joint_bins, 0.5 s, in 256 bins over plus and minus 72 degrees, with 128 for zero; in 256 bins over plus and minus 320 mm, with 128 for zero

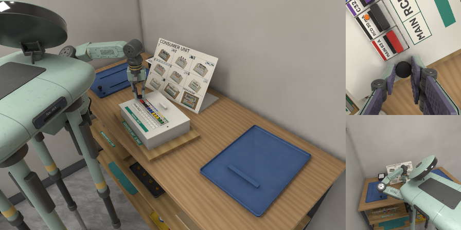R joints -43 106 63 127 61 101 65, 525 -142 120, 0 0 -100, -41 91 0, 23. Torso joints 569. Base. Camera -383 -712 829, 71 31 -63, 37 -93 -4

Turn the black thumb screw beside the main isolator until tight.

126 132 129 128 126 124 195 80 128 128 128 128
